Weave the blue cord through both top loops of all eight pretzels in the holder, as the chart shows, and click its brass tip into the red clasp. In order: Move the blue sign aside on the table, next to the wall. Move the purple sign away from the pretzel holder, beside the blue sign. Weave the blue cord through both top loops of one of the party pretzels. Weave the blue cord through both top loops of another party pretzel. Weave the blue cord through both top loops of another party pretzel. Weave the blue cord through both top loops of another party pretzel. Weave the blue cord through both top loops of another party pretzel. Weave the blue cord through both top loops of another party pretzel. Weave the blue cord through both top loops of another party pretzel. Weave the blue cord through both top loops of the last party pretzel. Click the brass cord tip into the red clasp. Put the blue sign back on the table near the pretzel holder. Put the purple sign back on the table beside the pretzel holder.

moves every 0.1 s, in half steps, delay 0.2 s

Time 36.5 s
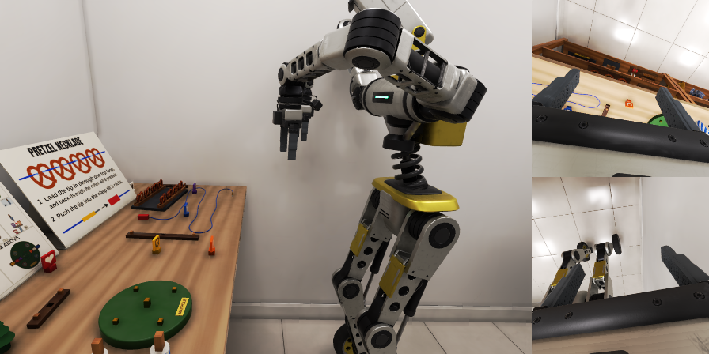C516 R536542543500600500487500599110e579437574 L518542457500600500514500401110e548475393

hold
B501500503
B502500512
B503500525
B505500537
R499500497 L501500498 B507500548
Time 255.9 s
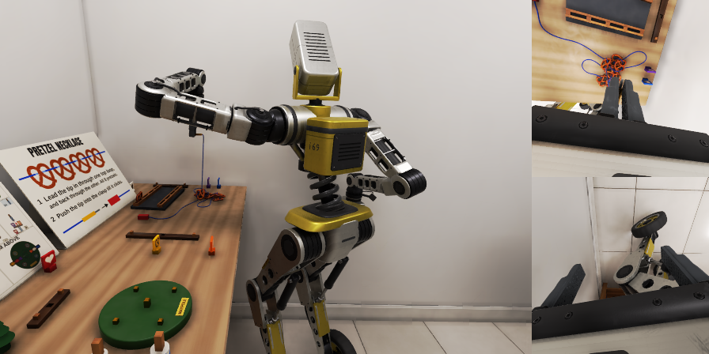C516 R600639548501600500527500404110e622567482 L430540534487598514505486599006e422506458

L499438502515500512500e507480488
L500438500515500512500
L500436500515500512500
L500438500515500512500
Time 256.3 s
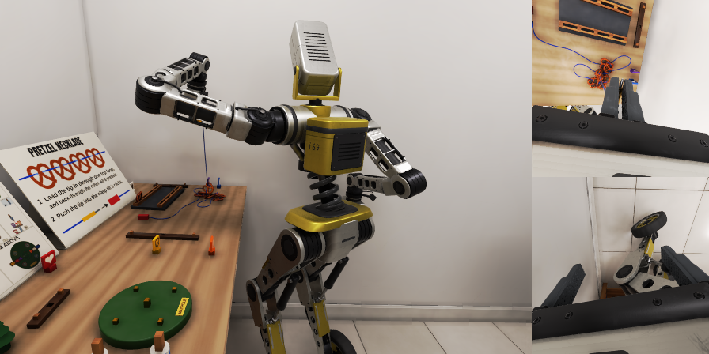C516 R600639548501600500527500404110e622567482 L430526534478594525507476597006e424503456

L499442502515500512500
L500452500513500511500
L500472500
hold
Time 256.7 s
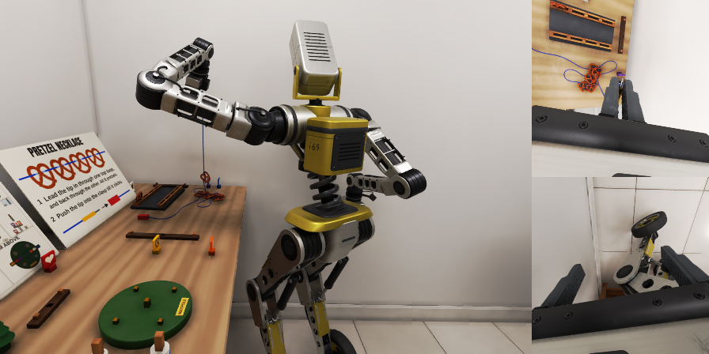C516 R600639548501600500527500404110e622567482 L430513534470589535510466594006e425499455

L499500502500500500500
L500500500
hold
hold
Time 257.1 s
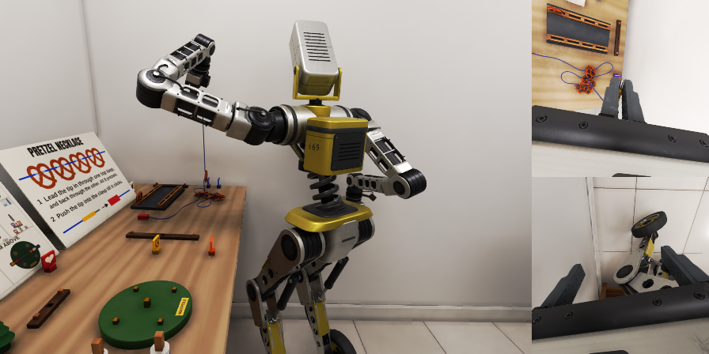C516 R600639548501600500527500404110e622567482 L430511534468587537510465593006e425499455

L501532498493500495500
L501568496488498491500
L501598498485498490500
L501614496485500490500e495528491
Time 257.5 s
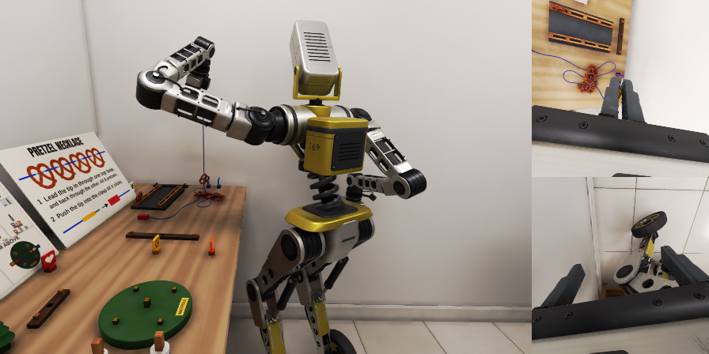C516 R600639548501600500527500404110e622567482 L430515534470589534509467594006e425499455

L502622494485500490500
L502622490485500490500
L499622480483500489500
L497618469483500489500
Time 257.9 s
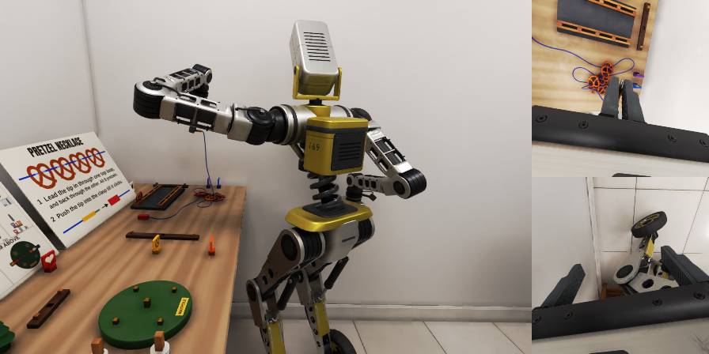C516 R600639548501600500527500404110e622567482 L430540533477595523507478597006e423506454

L493614457485500490500
L487612452484498492500
L474608457484498492500
L461604468485500490500
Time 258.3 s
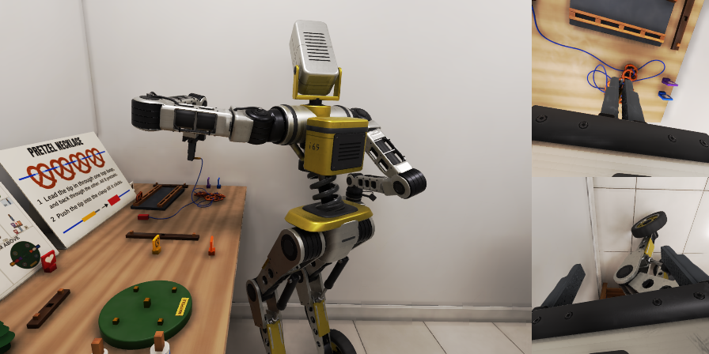C516 R600639548501600500527500404110e622567482 L429566525485598511505490599006e423515450

L445596483490500494500e499512502
L433584495494500498500e495504517
L424562502498500499500
L417544504
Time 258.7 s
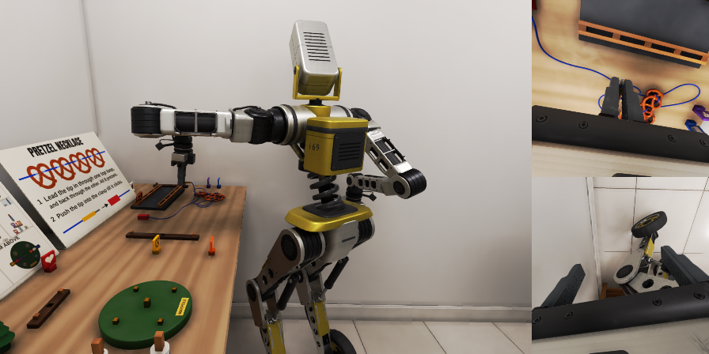C516 R600639548501600501527500404110e622567482 L419589519491600501504500600006e423520448

L421528504
L431516505
L442508505
L451510504
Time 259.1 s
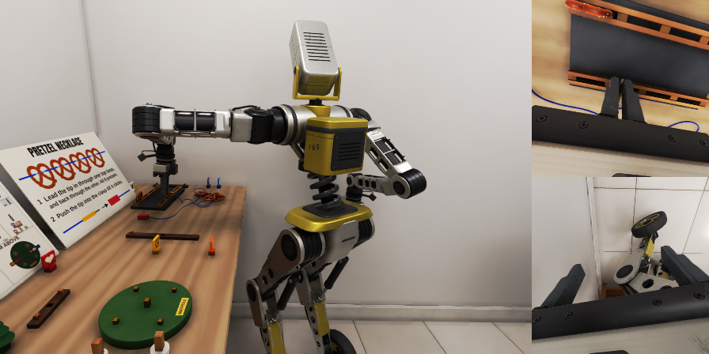C516 R600639548501600500527500404110e622567482 L404598519492600500504500600006e422521452

L462514504
L473520502
L485516500
L494510500500500500511
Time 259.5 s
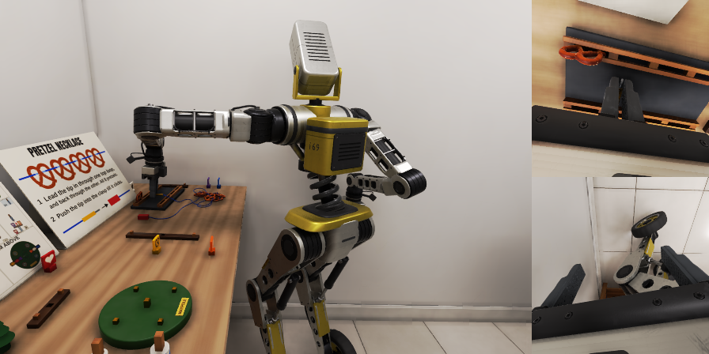C516 R600639548501600500527500404110e622567482 L393601520491600500504500600006e421522456

L498506499
hold
hold
L502498501
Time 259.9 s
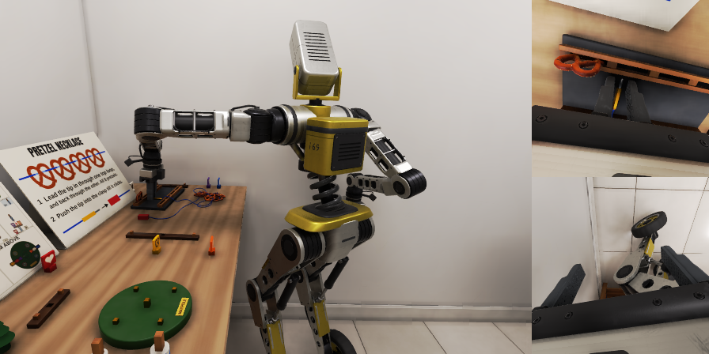C516 R600639548501600500527500404110e622567482 L391603520492600500504500600017e420523457

L517498500500500496500
L532496500500500489500
L537498498498500489500
L536502497499500491500
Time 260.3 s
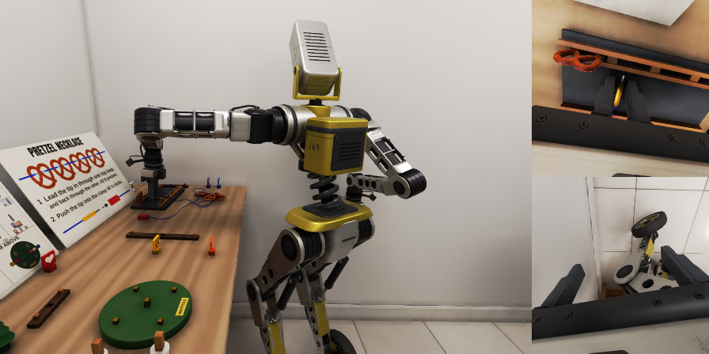C516 R600639548501600500527500404110e622567482 L393603520493600500504500600017e420523457

L522502498500500494500
hold
hold
L500502500
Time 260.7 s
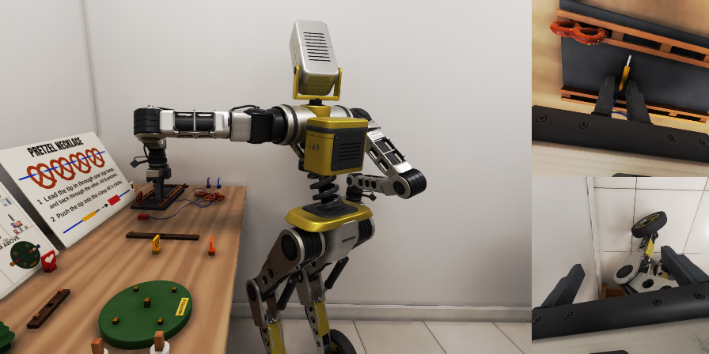C516 R600639548501600500527500404110e622567482 L400603520499600500504500600017e421523456

hold
L500500500
L502500501
L507502503500502500500
L507502503500504500500
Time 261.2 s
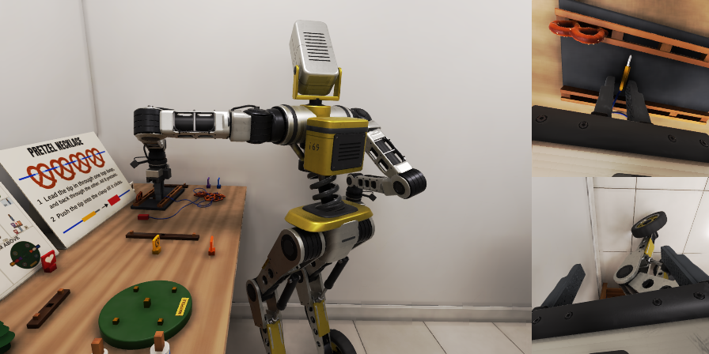C516 R600639548501600500527500404110e622567482 L400603520500600500504500600017e421523456

hold
L502500501500502500482
L500500500500500500500
hold
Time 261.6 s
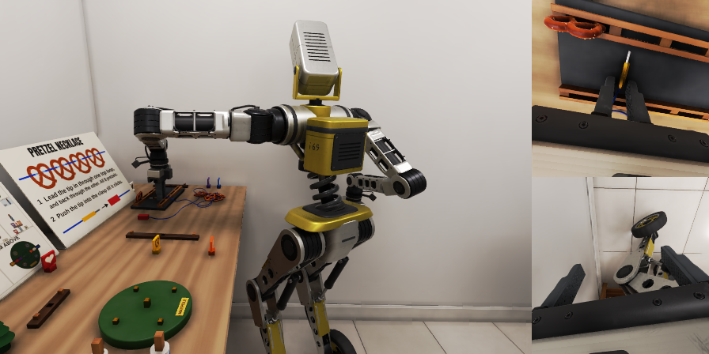C516 R600639548501600500527500404110e622567482 L401603520500600500506500600017e421523456

hold
L500490500500492500500
L499474497500480500500
L493466497500454500500e503488493
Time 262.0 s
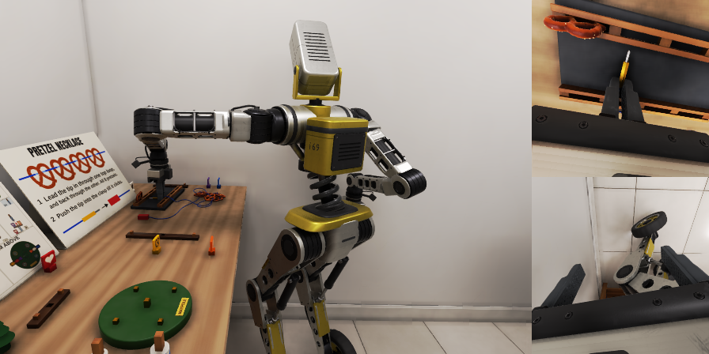C516 R600639548501600500527500404110e622567482 L401603520500600500506500600006e421523456

L484472496500420500500e501488496
L480484496500396500500e501494498
L480494496500386500500e500500500
L479496498500384500500e500496506
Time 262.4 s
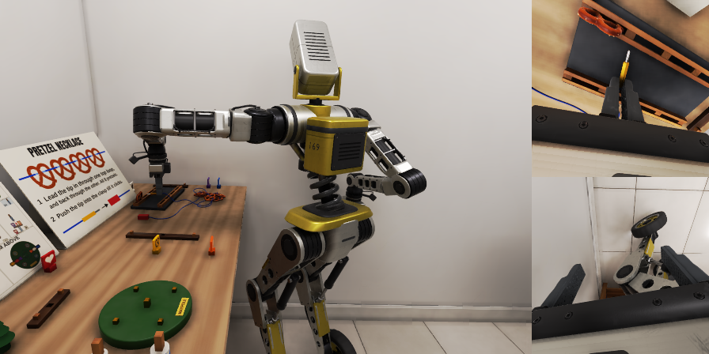C516 R600639548501600500527500404110e622567482 L399597520500600500471500596006e421521454

L477500498500384500500
L477500499500384500500
L476500501503384499500
L471500502506384500500
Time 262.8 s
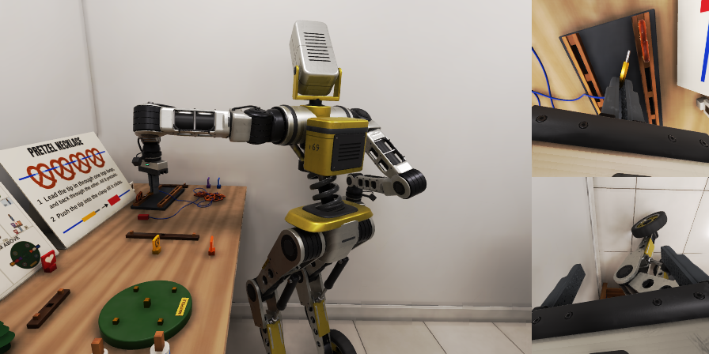C516 R600640548501600500527500404110e622567482 L394596519500600500408500539006e421521455

L466498504507382503500e501494503
L462498504509384506500
L457496507509388510500
L448494506508394512500
